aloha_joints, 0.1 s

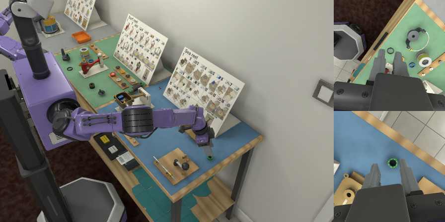R joints 130 48 22 92 -73 -55 91, 585 -428 60, 30 -24 -92, -63 -77 -1, 38. L joints 78 128 117 90 -31 -136 139, 166 696 256, 0 0 -100, 84 54 0, 17. Torso joints 720. Base. Camera -10 -1050 1043, 38 64 -67, 86 -51 0
[1.358, 2.233, 2.038, 1.579, -0.540, -2.371, 2.432, 0.19, 2.262, 0.831, 0.387, 1.614, -1.268, -0.964, 1.586, 0.40, 0.720, 0.000, 0.000, 0.000]

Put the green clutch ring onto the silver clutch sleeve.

[1.360, 2.233, 2.036, 1.577, -0.542, -2.371, 2.430, 0.19, 2.193, 0.825, 0.380, 1.588, -1.373, -0.881, 1.605, 0.40, 0.720, 0.000, 0.000, 0.000]
